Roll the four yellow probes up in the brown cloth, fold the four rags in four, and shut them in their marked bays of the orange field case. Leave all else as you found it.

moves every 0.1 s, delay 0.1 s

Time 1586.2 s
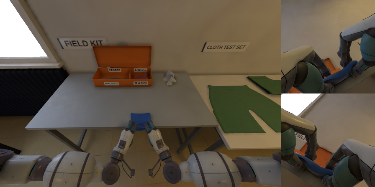C545 R509652326469547583484412544001t523549652i530570654m506572654e638608262 L489653326529547583484588456007t522455653i530428654m506427654e361609264 E500545

Lt502481494i500512496m500507497
Rt501515494i499488495 Lt500503501i500499501m500501501
Rt501517494i500487495m500494497 Li500497501m500500501
R500499500 Lt500495499i499504499m500502500
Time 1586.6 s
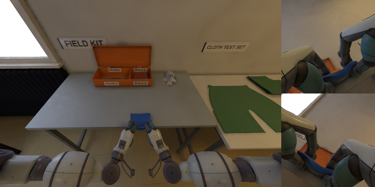C545 R509651326469547583484412544000t522550651i529570654m506571654e638608262 L489653326529547583484588456003t522452652i530429654m506428654e361609264 E500545

Lt501484494i499511496m500505497
Rt501517493i500486495m500493497 Lt502478492i499515495m501507497
Li500514495
Ri499486495 Lt502483494i500512496m500505498
Rt501518493 Lt501489496i500508497m500503498
Lt501490497
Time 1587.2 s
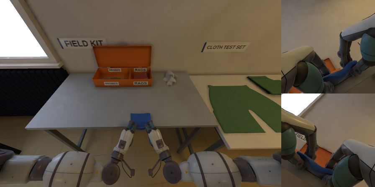C545 R509651326469547583484412544000t523550652i530570654m506571654e639608262 L489653326529547583484588456001t522451652i530430654m506429654e361609264 E500545

hold
Lt501489496
Lt501488496m500504499
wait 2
R500497501498500500500 L500496501498500500500
R500493502496500500500 L500492502496501500500e495491504
R500486505493500499500 L499485505492501500500e493485506
R500481508489500499500 L499480508489500500500t501489496i500508497
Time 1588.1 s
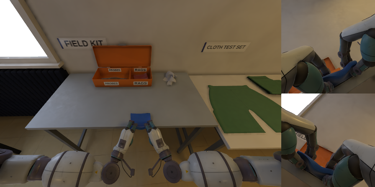C545 R509650327469549581484413546000t522550652i530570654m506571654e639607262 L489651326529549582484587454001t521451652i530430654m506429654e360608265 E500545

R500474514486500499500e510477511 L499473514487500500500t501491497i500507498
R500469520485500499500e510473516 L500469519485501501500t501492498i500506498m500503499
R500466525486500499500e508471519 L500466525485501501500t501489496i499508497m500504498
R500467528486500500500e506471520 L500467527486501500500t501486496i499509497
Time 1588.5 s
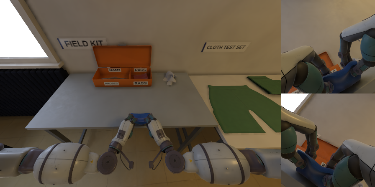C545 R509641332470563572483423561000t522550652i530570654m506571654e643599267 L489642331529563572484578439001t522451653i530430654m506429654e356599269 E500545

R500468530487500500500e504470521 L499469529487500500500t502484494i500511496m500505497
R500469531487500500500e503469522 L499469530487500500500t502482493i500512495m500506497
R500471532488500500500e501469522 L500471531488500500500t502480492i500514494m501507497
R500472534488500500500e499470522 L500473533488500500500t502479491i499515494
